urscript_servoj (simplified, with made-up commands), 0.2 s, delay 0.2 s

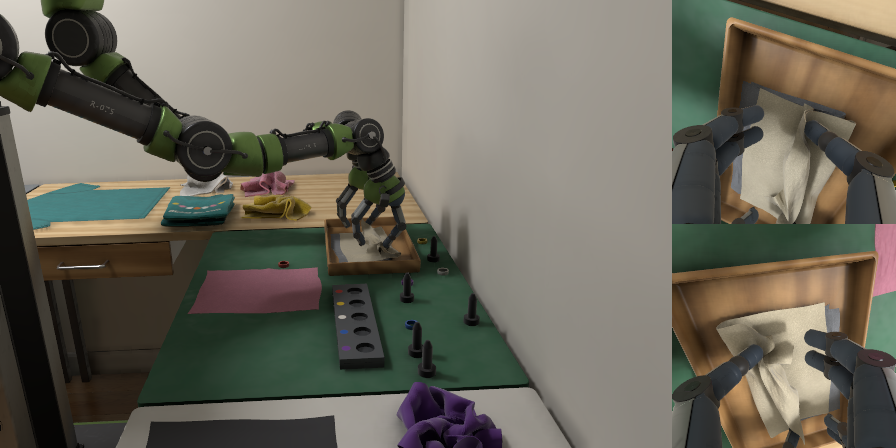R joints -24 54 40 -13 -67 -152, 723 46 52, -19 0 -98, -98 3 19, 40, tips 0 -29 145, 12 28 146, -12 28 147. L joints -4 37 70 -9 -80 -166, 696 192 46, -22 0 -98, 96 20 -21, 39, tips 0 28 145, 12 -27 146, -12 -28 147. Torso joints 554. Base. Camera 589 -1149 509, 4 94 -33, 100 -5 -2
right: servoj([-0.4132, 0.9381, 0.6902, -0.2329, -1.1740, -2.6613])
right: rq_move(174)
right: set_thumb([0.000, -0.029, 0.145])
right: set_index([0.012, 0.028, 0.146])
right: set_middle([-0.012, 0.028, 0.147])
left: servoj([-0.0740, 0.6466, 1.2145, -0.1653, -1.4021, -2.8941])
left: rq_move(177)
left: set_thumb([0.000, 0.028, 0.145])
left: set_index([0.012, -0.027, 0.146])
left: set_middle([-0.012, -0.028, 0.147])
set_torso([0.554])
set_base([0.000, 0.000, 0.0000])

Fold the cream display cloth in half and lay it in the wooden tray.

right: servoj([-0.4223, 0.8635, 0.8311, -0.2325, -1.2443, -2.6697])
right: set_middle([-0.012, 0.029, 0.146])
left: servoj([-0.0750, 0.6131, 1.2749, -0.1650, -1.4301, -2.8977])
left: rq_move(176)
left: set_thumb([0.000, 0.029, 0.146])
set_base([0.000, 0.000, 0.0002])
